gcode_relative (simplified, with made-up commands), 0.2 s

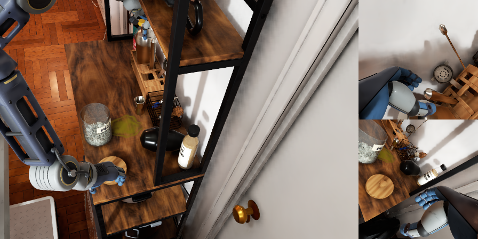R 559 -135 161, 0 0 -100, 94 33 0, 53, tips 12 7 105, 18 72 105, 4 72 105, -11 73 103. L 844 381 225, 0 0 -100, -100 0 0, 48, tips 13 -8 105, 18 -69 105, 4 -69 105, -10 -70 102. Camera 537 -520 916, 30 56 -77, 94 -33 12

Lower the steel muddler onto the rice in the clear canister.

T2 G91 G1 X0.8 Y1.3 Z-21.2 A0.0 B0.0 C0.0 S41.9
T2 M100 (thumb) 0.1 -2.0 0.0
T2 M100 (index) 0.0 4.1 0.0
T2 M100 (middle) 0.0 3.8 0.1
T2 M100 (ring) 0.0 3.9 0.0
